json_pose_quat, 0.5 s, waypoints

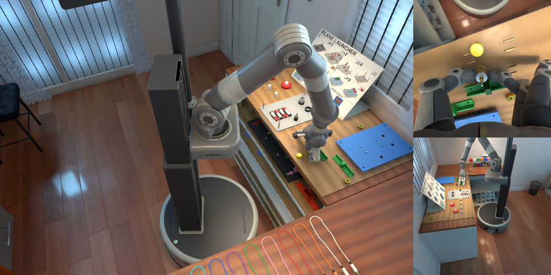R 494 20 825, 0 4 -100, -3 100 4, 23, tips 0 -26 158, 30 121 160, 0 21 160, -30 125 157. Base. Camera 85 -848 1955, -5 65 -76, 100 1 -5
{"arm": {"position": [0.494, 0.020, 0.825], "rotation": [0.001, 0.015, -1.000, -0.022], "gripper": 0.023, "thumb": [0.000, -0.026, 0.158], "index": [0.030, 0.121, 0.160], "middle": [0.000, 0.021, 0.160], "ring": [-0.030, 0.125, 0.157]}, "base": [0.000, 0.000, 0.000]}

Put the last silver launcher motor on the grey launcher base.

{"arm": {"gripper": 0.004, "thumb": [0.000, -0.020, 0.155], "index": [0.030, 0.113, 0.167], "middle": [0.000, 0.010, 0.155], "ring": [-0.030, 0.114, 0.166]}}
